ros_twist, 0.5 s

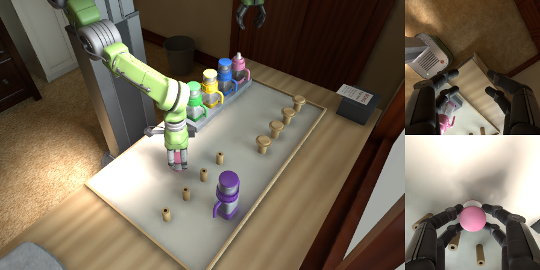R 466 -227 56, 0 0 -100, -65 76 0, 33, tips 19 -24 146, 18 25 146, -18 23 145, -18 -21 146. L 265 483 174, 0 0 -100, 63 77 0, 52, tips 19 34 146, 18 -34 146, -18 -34 146, -18 34 146. Base. Camera 883 -626 760, -43 54 -72, 78 62 0

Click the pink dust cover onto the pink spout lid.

right_twist: {linear: {x: -0.029, y: 0.127, z: 0.164}, angular: {x: 0.00, y: 0.00, z: 0.00}}
right_gripper: {position: 0.017}
right_thumb: {thumb_x: 0.000, thumb_y: 0.013, thumb_z: -0.007}
right_index: {index_x: 0.000, index_y: -0.018, index_z: -0.010}
right_middle: {middle_x: 0.000, middle_y: -0.017, middle_z: -0.010}
right_ring: {ring_x: 0.000, ring_y: 0.018, ring_z: -0.010}
left_twist: {linear: {x: 0.000, y: 0.000, z: 0.000}, angular: {x: 0.00, y: 0.00, z: 0.00}}
left_gripper: {position: 0.052}
left_thumb: {thumb_x: 0.000, thumb_y: 0.000, thumb_z: 0.000}
left_index: {index_x: 0.000, index_y: 0.000, index_z: 0.000}
left_middle: {middle_x: 0.000, middle_y: 0.000, middle_z: 0.000}
left_ring: {ring_x: 0.000, ring_y: 0.000, ring_z: 0.000}
cmd_vel: {linear: {x: 0.000, y: 0.000}, angular: {z: 0.000}}
